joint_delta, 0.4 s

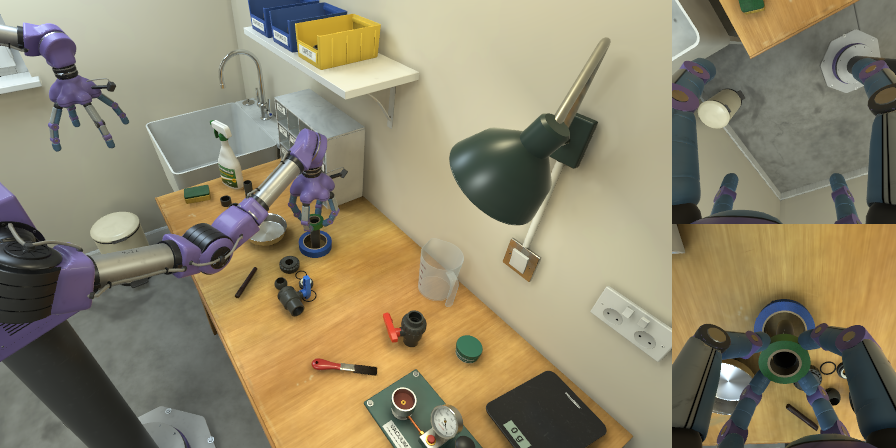R joints 56 -1 53 53 -140 -147, 757 -243 120, 1 0 -100, -93 -37 -1, 55, tips 0 -36 179, 37 0 179, 0 38 179, -37 0 179. L joints -1 137 118 -70 81 -93, 444 405 349, 0 0 -100, 0 -100 0, 195, tips 0 110 179, 110 0 179, 0 -110 179, -110 0 179. Camera 17 -936 968, 59 48 -65, 63 -78 -1

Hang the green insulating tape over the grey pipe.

R482500481452567453486t500510496i484500494m500485494r515500494
